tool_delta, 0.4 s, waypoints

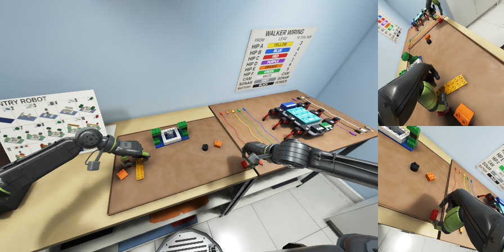R 258 496 304, -1 100 0, -15 0 99, 24, tips 15 20 124, 15 74 125, 7 43 74, -10 41 66, -21 39 60. L -229 509 299, 0 100 0, -95 0 -33, 23, tips 16 -20 107, 17 -74 108, 6 -43 75, -10 -40 66, -21 -39 59. Base. Camera 548, 0 68 73, 100 0 0

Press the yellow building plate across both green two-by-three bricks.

R499502508500500499501t500500500i500499500m500500500r500500500l500500500 L499501513500500500501t500501499i500500500m500500500r500499499l500500500 B500500500
